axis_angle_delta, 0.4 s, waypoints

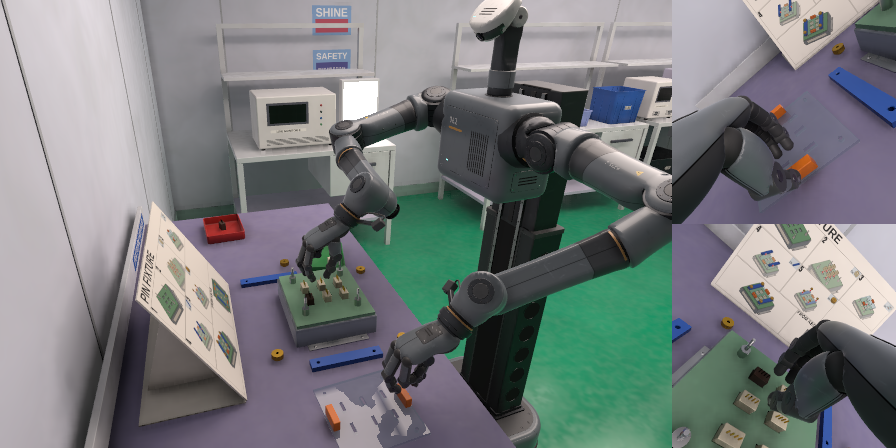R 576 103 971, 8 -2 -100, 100 -5 8, 19, tips 17 29 124, 25 65 125, 6 65 124, -13 40 66. L 515 410 902, 13 -1 -99, -99 6 -13, 24, tips 17 -27 124, 25 -67 124, 6 -67 124, -13 -41 66. Camera 862 952 1521, -32 -84 -43, -93 36 0

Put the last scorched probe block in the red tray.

right position: 2.9 1.4 -1.4; rotation: 0.16 0.62 -0.76 2.0; gripper: 2.0; thumb: 0.0 0.0 0.0; index: 0.0 0.1 0.0; middle: 0.0 0.0 0.0; ring: 0.0 0.0 0.0
left position: -0.1 0.0 0.0; rotation: -0.52 -0.77 -0.37 0.4; gripper: 2.4; thumb: 0.0 0.0 0.0; index: 0.0 0.0 0.0; middle: 0.0 0.0 0.0; ring: 0.0 0.0 0.0
